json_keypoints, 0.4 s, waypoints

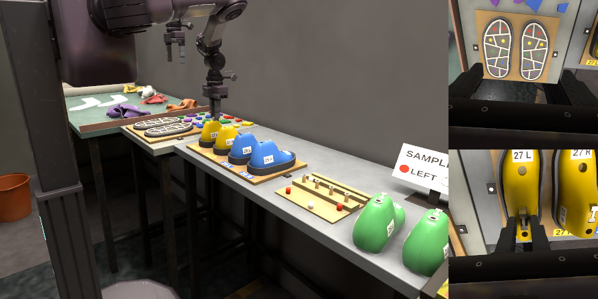R 488 56 132, -1 -1 -100, 3 -100 1, 19. L 482 359 328, 0 0 -100, 0 -100 0, 110. Base. Camera -178 -926 430, 55 76 -35, 81 -59 0
{"right": {"points": [489.5, 57.5, 252.0, 487.4, 75.7, 131.8, 488.6, 36.9, 132.1]}, "left": {"points": [482.6, 359.2, 447.8, 482.3, 294.2, 327.8, 482.3, 424.2, 327.8]}, "base": [0.0, 0.0, 0.000]}

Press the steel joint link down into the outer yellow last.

{"right": {"points": [489.1, 45.7, 260.3, 488.2, 64.6, 140.2, 489.4, 25.8, 140.3]}, "left": {"points": [482.3, 359.0, 447.8, 482.2, 294.1, 327.8, 482.1, 424.1, 327.8]}}
